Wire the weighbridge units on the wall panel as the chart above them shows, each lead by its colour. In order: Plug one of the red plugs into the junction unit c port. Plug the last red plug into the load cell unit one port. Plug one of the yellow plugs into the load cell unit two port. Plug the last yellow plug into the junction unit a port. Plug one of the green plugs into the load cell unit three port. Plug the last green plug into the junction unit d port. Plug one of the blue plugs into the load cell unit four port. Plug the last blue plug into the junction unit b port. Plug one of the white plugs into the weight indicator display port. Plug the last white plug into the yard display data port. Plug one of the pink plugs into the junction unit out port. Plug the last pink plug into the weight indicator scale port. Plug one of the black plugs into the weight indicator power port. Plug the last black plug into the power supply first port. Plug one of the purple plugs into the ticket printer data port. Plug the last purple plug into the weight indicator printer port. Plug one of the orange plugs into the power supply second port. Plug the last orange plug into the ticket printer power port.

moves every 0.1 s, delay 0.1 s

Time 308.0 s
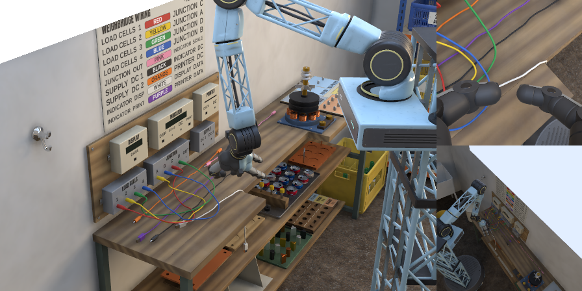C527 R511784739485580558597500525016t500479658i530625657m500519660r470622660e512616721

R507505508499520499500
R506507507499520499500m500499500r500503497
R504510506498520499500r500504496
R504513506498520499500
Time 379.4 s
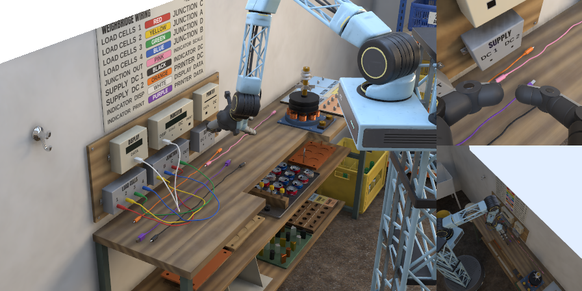C527 R507769801473567569595505532012t500482657i530622659m500517660r470622659e550613776

R517523547494509496500
R518523547495509496500
R519524548494509496500e512516515
R518523548494509496500e511517514
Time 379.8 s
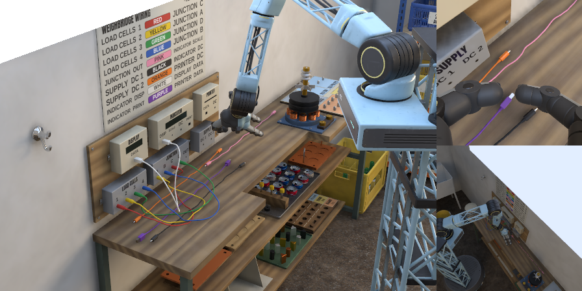C527 R514779821486574566598502519013t500481658i530622659m500517660r470622659e555618782

R518523548494510497500
R518523547495509497500
R518523548495509496500
R517523546494509496500
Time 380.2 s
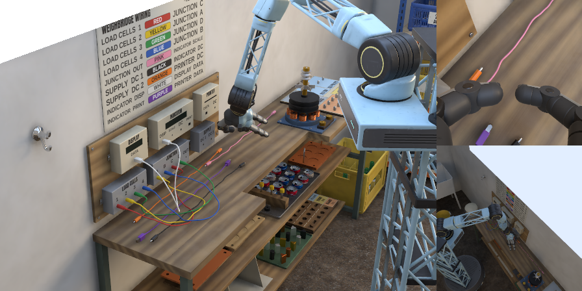C527 R521789840498579561600498506013t500481658i530622659m500517660r470622659e558625787

R513524543495508497500
R509524537496506498500
R502526528498504498500
R495524520499503499500
